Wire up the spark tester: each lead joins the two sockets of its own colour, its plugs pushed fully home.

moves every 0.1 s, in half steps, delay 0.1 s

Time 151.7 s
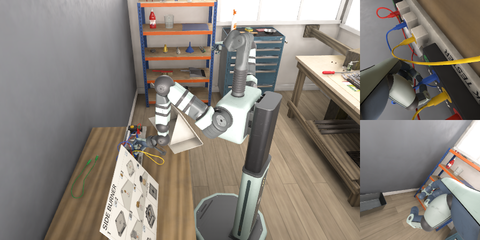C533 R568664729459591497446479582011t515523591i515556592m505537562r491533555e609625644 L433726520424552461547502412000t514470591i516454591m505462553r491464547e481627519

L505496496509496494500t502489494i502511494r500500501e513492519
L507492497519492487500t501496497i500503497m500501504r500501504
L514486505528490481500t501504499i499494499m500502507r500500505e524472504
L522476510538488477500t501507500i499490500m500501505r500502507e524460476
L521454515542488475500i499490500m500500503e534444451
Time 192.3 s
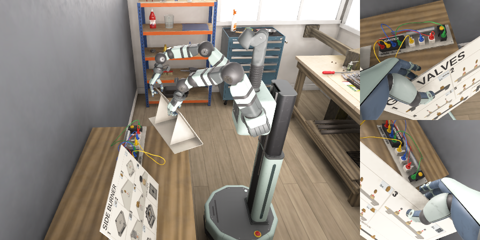C533 R468684614536593494414531460035t513521605i517587605m504552605r490552602e540618619 L493684559524579556579450536038t513482604i518414605m503449605r489449602e554604498

Rt499503500m500495500r500495500 Lt500496500m500505500r500505500
Rt499503500m500495500r500495500 Lm500505500r500505500
Rt500504500m500495500r500495500 Lt500496500m500505500r500505500
Rt500504500m500496500 Lt499496500r500503500
Rt500504500
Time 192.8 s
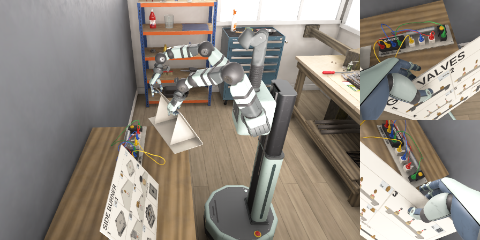C533 R468684614536593494414531460027t513526605i517587605m504544606r490544602e540618619 L493684559524579556579450536030t513477604i518414605m503456606r489456602e554604498

Rt500504500 Lt500496500
Lt500496500
Rt500505498i500496501m500497498r500516500 Lt500496500
Rt501511495i500493502m500495497 Lt500496500
Rt502515493i500491502m500493496 L501498497
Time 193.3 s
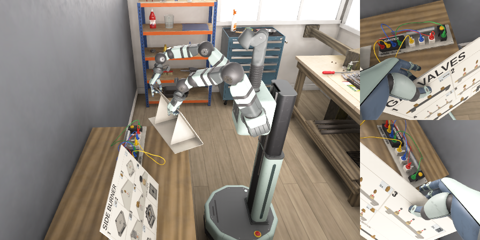C533 R468684614536593494414531460022t513530605i517586605m503543606r489546603e540618619 L493684559524579556579450536023t513471605i518414605m503457606r489458602e554604498

R503496490501502502500t501513495 L497496488500502500500t500495498i500503501m500503499r500484500
R501496482501506502500t501511496i500496501m501492496 L491494478500506500500t501489496i499506502m501505498
R503496471500510500500m502491495r500499499 L485496463500510500500t502485494i499509502m501507496
R503496460500512500500i500498500m502490495 L478498451500512500500t501487495m501508495
R504496446500516500500 L470498437500516500500i500505501m500510495
